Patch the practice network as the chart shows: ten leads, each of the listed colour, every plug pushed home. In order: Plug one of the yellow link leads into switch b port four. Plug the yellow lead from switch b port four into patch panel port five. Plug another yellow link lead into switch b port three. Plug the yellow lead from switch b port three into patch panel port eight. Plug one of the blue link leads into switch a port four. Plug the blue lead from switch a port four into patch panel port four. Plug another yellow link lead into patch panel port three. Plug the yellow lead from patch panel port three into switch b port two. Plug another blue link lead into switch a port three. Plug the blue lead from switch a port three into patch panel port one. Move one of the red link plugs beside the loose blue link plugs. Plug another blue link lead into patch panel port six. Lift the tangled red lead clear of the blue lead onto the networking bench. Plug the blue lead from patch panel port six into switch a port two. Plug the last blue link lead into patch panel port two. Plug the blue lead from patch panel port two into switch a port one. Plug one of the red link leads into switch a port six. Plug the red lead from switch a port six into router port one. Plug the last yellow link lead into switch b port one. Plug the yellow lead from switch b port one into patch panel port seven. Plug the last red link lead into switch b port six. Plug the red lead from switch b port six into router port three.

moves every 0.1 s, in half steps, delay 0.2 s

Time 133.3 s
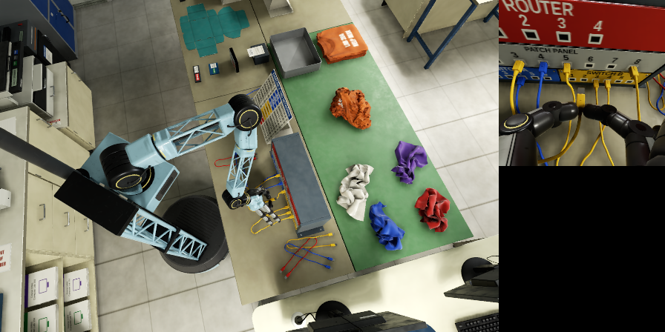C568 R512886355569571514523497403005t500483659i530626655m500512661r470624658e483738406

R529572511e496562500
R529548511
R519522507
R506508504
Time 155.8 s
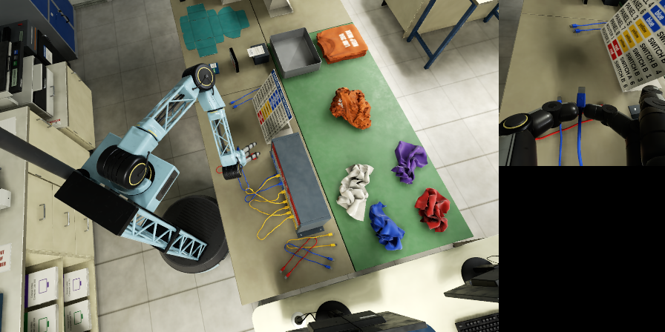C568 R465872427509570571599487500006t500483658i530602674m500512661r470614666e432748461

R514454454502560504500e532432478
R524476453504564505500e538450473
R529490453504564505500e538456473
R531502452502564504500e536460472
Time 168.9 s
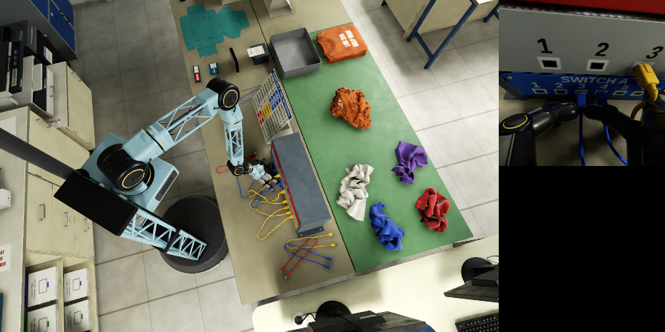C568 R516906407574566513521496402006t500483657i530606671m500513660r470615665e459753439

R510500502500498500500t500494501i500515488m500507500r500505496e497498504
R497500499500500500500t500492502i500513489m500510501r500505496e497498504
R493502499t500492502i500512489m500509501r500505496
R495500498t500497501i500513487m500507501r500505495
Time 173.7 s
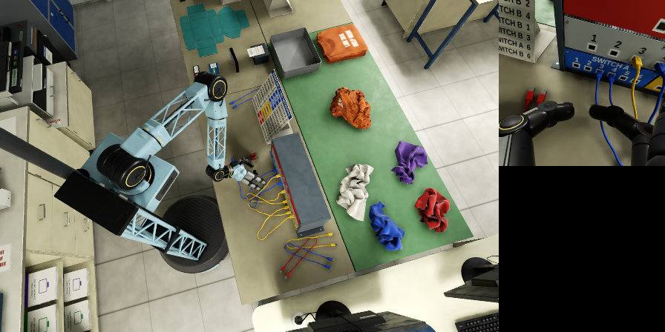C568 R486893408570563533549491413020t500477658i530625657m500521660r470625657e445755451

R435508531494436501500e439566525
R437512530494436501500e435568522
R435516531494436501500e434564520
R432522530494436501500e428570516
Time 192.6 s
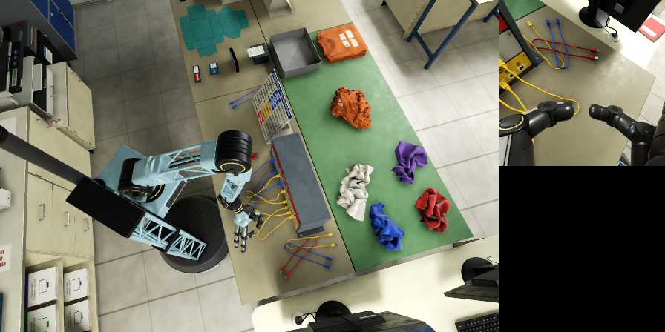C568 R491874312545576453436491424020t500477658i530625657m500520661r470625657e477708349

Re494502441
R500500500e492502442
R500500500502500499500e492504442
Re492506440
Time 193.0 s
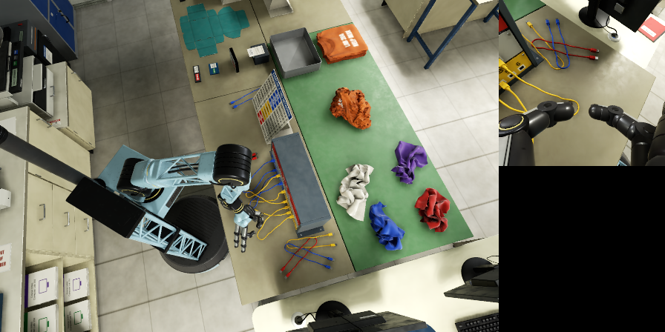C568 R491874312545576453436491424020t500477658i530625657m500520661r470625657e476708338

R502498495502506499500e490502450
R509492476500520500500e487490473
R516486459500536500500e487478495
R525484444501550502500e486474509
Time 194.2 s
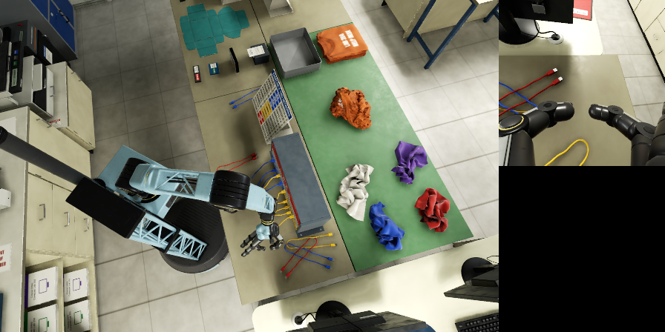C568 R509877285493577437400491500020t500477658i530625657m500520661r470625657e476715316

R565542445502556499500
R564548452502550499500
R565552460499544498500
R563554466499540498500
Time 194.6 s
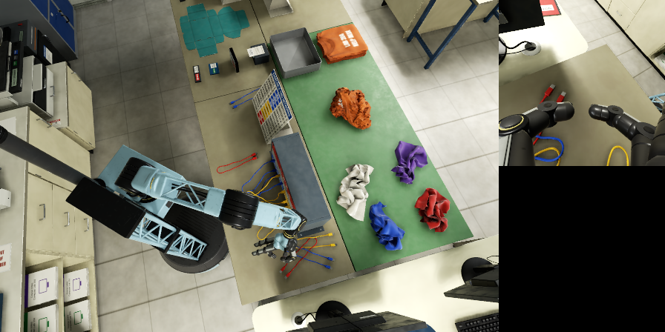C568 R522885274468578446409489540020t500477658i530625657m500520661r470625657e481735306

R559554470499536498500
R553552471499532498500
R544554477499526498500e504616485
R538556482499520498500
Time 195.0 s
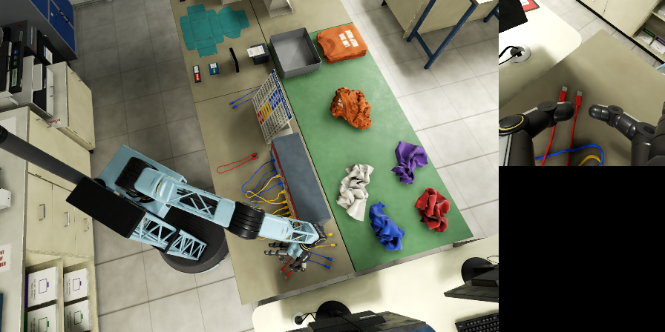C568 R532895269455578456421489561020t500477658i530625657m500520661r470625657e484754303

R522542485499512498500
R509520496
hold
hold
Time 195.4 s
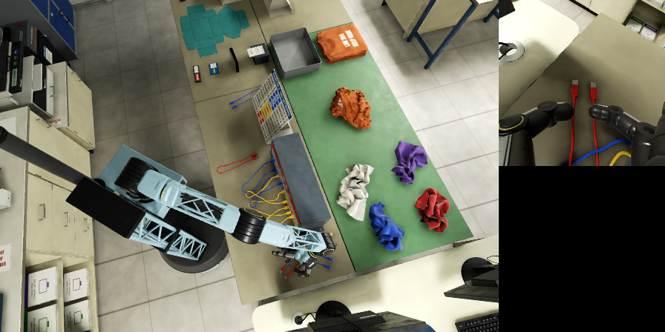C568 R538904266450578463430489571020t500477658i530625657m500520661r470625657e485777302

hold
hold
R491512485
R484526470500498500500
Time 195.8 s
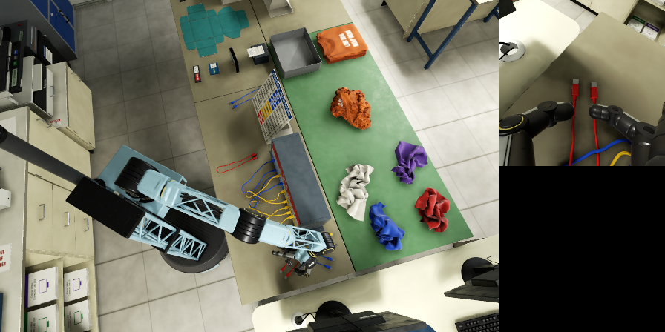C568 R538904266450578462430490570020t500477658i530625657m500520661r470625657e485776302

R480538467
R484536476
R490532487
R494526492
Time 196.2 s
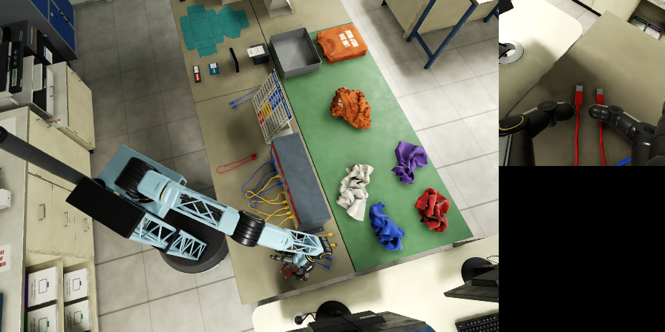C568 R535910260450578462429489570020t500477658i530625657m500520661r470625657e483781300

R498514496
hold
Rm500501500
hold
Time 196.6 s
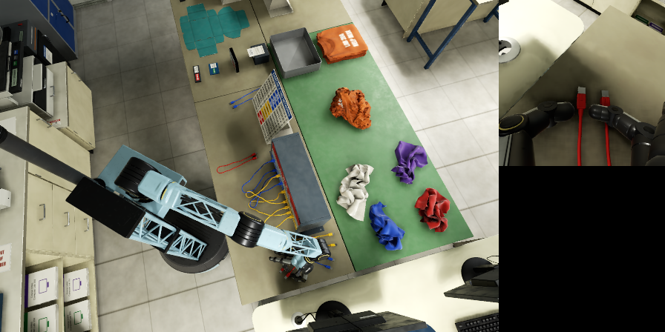C568 R535914259451578462429490570019t500477658i530625657m500520660r470625657e483784300

hold
R498502501t500502500m500499501
R500502500t500505500m500496501
hold
Rt500504500m500495500
Rt500504500m500495500
Rm500495500
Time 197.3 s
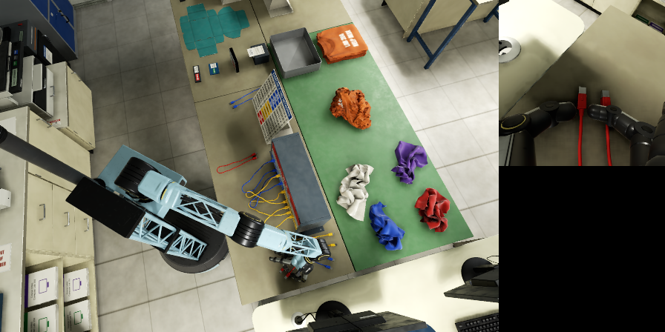C568 R535914259451578462429490570012t500481658i530625657m500517660r470625657e483784300

Rt500499500m500499500
R498498501t500501498i500497502m500496497r500497502
R502482504t500503498i500496503m500494497r500495505
R507464506i500494505m500494497r500495504
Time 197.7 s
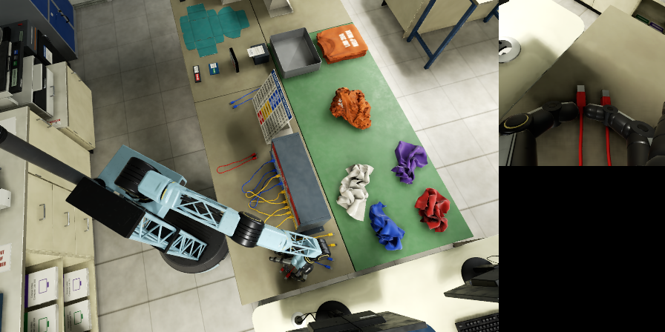C568 R535914259451578461429490570007t500483658i530625657m500513661r470625657e483784300

R515446513t500504498i500495504m500493497r500494505
R517442518t500505498i500494505r500494505
R513460514t500506497i500492506m500492496r500492506
R504482505i500492506m500491496r500492506
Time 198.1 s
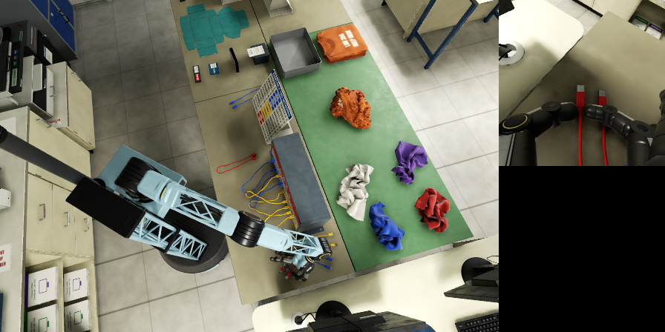C568 R537906261451578461429490570006t500482658i530618662m500512660r470618662e484776300

Rt500507497i500492505m500490495
Rt500507496i500492505m500489494r500494504
Rt500508496i500492505m500488494r500495503
Ri500512492r500511492
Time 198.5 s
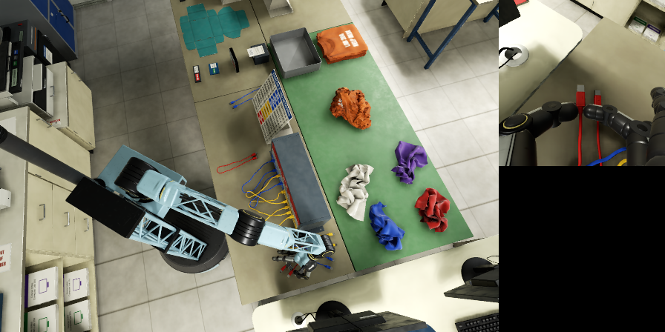C568 R538902262451578462429490570006t500483658i530609669m500512660r470610668e484775300

Ri500515490r500514489
Ri500515489m500488493r500513490
Ri500509492r500510491
hold
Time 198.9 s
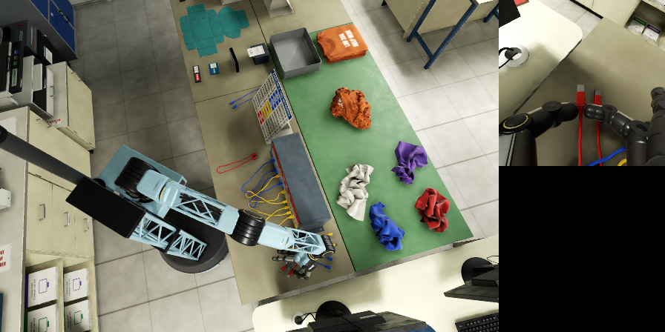C568 R538902262451578462429490570006t500483658i530616665m500512661r470616664e484775300

Ri500505495
hold
hold
hold
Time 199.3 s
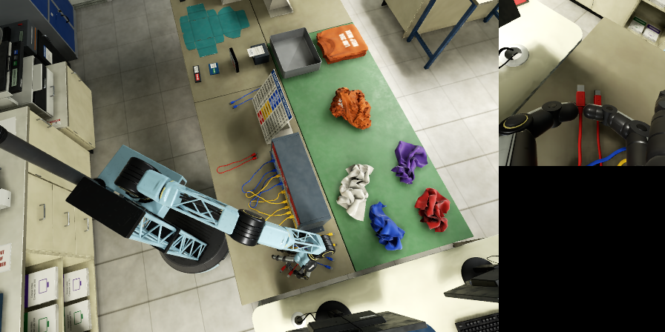C568 R538902262451578462429490570006t500483658i530621660m500512661r470626655e484775300

hold
R520500491500482500500
R543500478500462500500
R561500471500446500500
R572500466501438497500
R578500468501434497500
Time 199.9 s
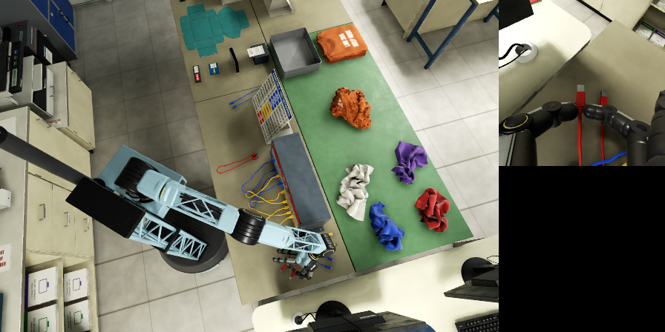C568 R542903260455578456421489561006t500483658i530621660m500512661r470626655e485775302

R580498473499432498500
R583500483499430498500
R587498492501430497500
R588500503501430497500
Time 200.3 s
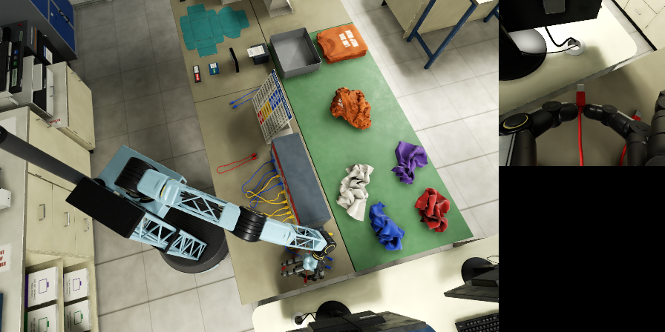C568 R560903253482578440402489515006t500483658i530621660m500512661r470626655e486773304

R588502514501430497500
R586504523501430497500
R583506530501430497500
R580510538501430497500
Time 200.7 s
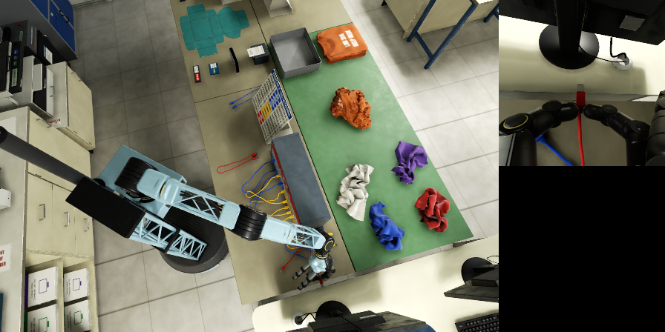C568 R578903253511578439406489468006t500483658i530621660m500512661r470626655e486770305

R577514546501430497500
R570518551501432497500
R564518552503436496500
R553516546503446496500
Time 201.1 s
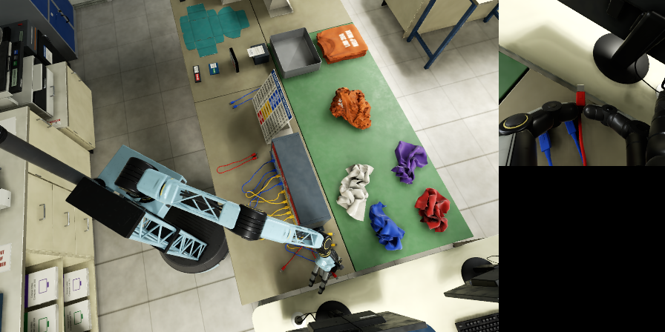C568 R595905262538578451431488428006t500483658i530621660m500512661r470626655e486771305

R540512534501460497500
R525506519501476497500
hold
hold
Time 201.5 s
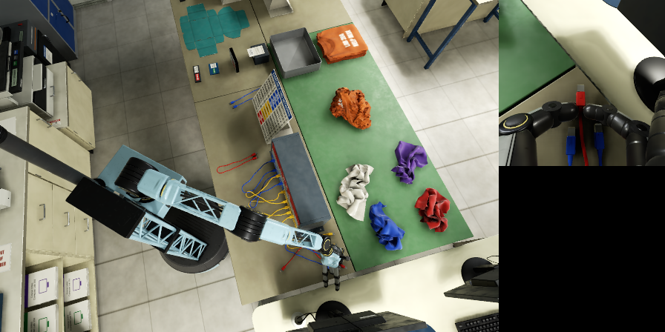C568 R604909270552578466459489410006t500483658i530621660m500512661r470626655e485775304

hold
hold
R500512500
R502524499
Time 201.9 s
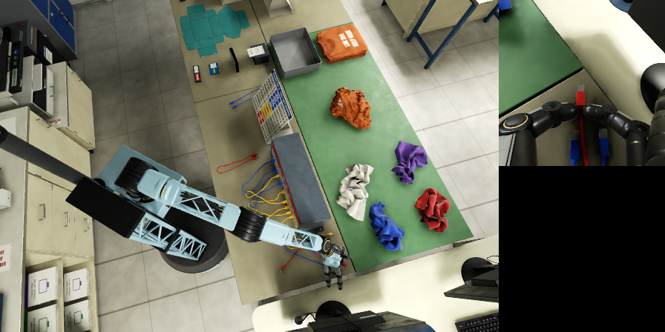C568 R605909270554578468461490409006t500483658i530621660m500512661r470626655e485775303

R502530499
R504524498
R502512499
hold
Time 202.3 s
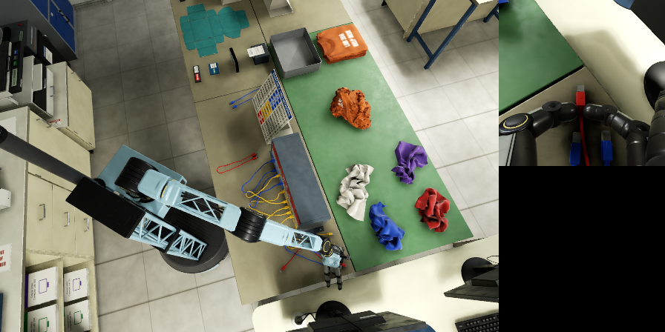C568 R606913270554578468461490409006t500483658i530621660m500512661r470626655e485780304

hold
hold
Rt500506497i500504496m500491495
Rt500502499i500502499m500497498
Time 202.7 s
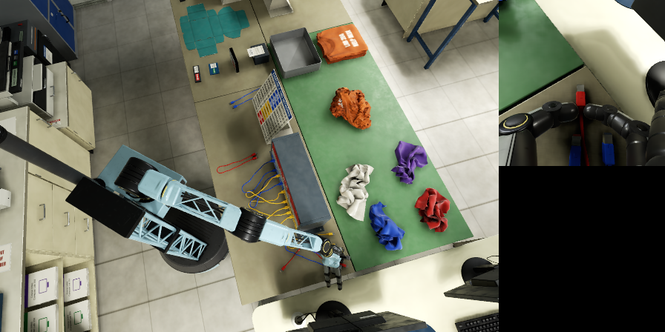C568 R606913270554578468461490409006t500483658i530621660m500513661r470626655e485780304

Rt500499500i500501500m500501500
hold
Rt500498500m500501500
Rm500501500
Rt500495501m500503500
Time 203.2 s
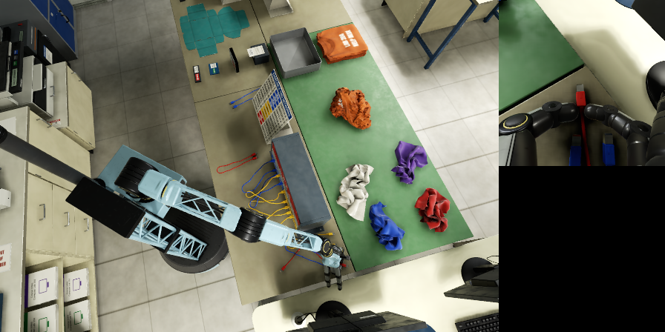C568 R606913270554578468461490409007t500483657i530621661m500514661r470626655e485781304

Rt500491502i500502498m500507500
Rt500490502i500503497r500499501
R499504503t500490502i500504496
Rr500499502
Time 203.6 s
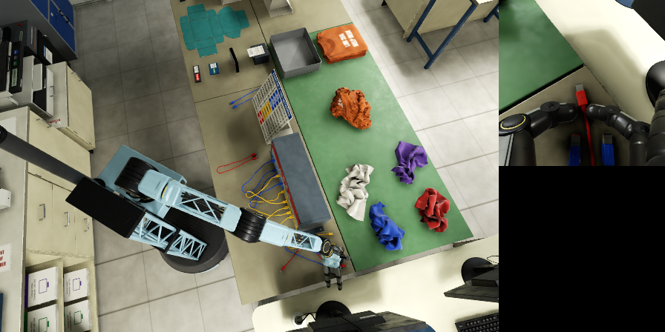C568 R606913270554578468461490409015t500480657i530620661m500518661r470626655e485781304

Rt500494502
Ri500503497m500500499
Rt500496503
R499504503
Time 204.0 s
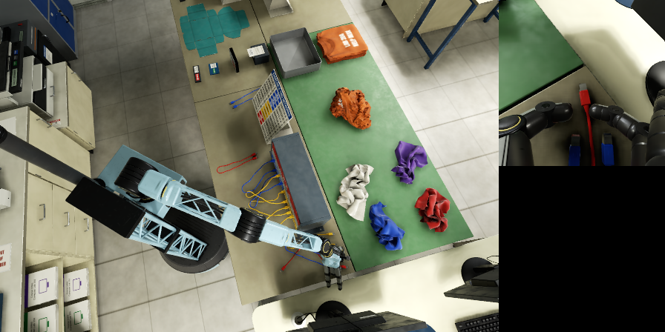C568 R606913270554578468461490409023t500474656i530619662m500521661r470625657e485781304

Rt500497503i500506495
R499502503
Rt500498503i500505496
R499498503i500503497
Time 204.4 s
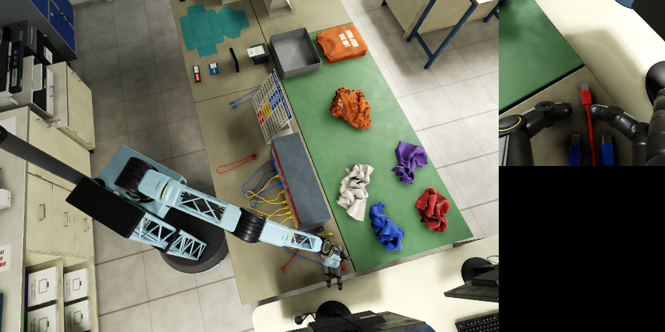C568 R606913270554578468461490409023t500474657i530620661m500521660r470624658e485780304

R497484504t500499502
R494470501t500500501
R479466499497500499500t500503499e501448497
R464474499496500497500t500504498e497444493
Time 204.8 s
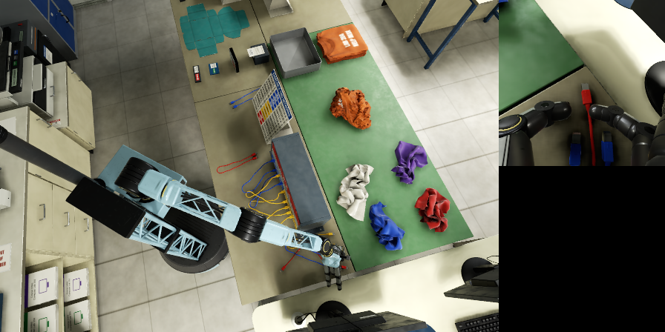C568 R605910270554578468461490409025t500473660i530624657m500521660r470624658e485776304

R456482501496500495500t500504498
R451482499496500495500
R441486497496500495500
R435490498495500494500
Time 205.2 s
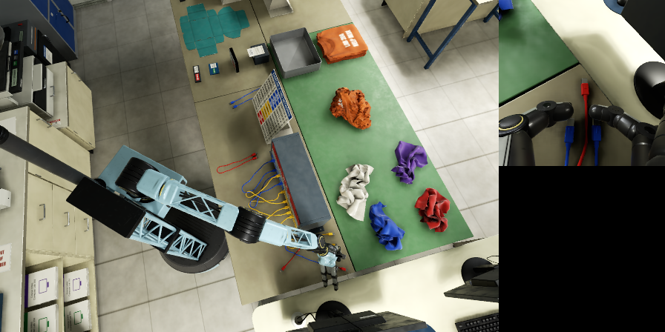C568 R597906270556575466461488409021t500476658i530625657m500521660r470624658e483766300

R434494500495500494500
R436490499494500492500
R445492500495500494500
R467496500
